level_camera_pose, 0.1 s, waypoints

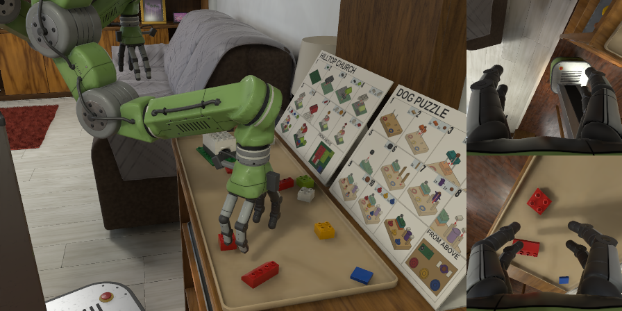R 33 466 696, -1 100 1, 60 0 80, 76, tips 19 -46 146, 18 46 146, -18 47 147, -18 -46 147. L -332 334 1442, 0 100 0, 56 0 -83, 126, tips 18 74 147, 18 -74 147, -18 -74 147, -18 74 147. Base. Camera 523, 0 41 91, 100 0 0
R508616424499600501560500580076t500500500i500500500m500500500r500500500 L417583611500600500556500417126t500500500i500500500m500500500r500500500 B500500500

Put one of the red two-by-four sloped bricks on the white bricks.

R509619409499600500576500565076m500500499 L417583610500600500556500417126
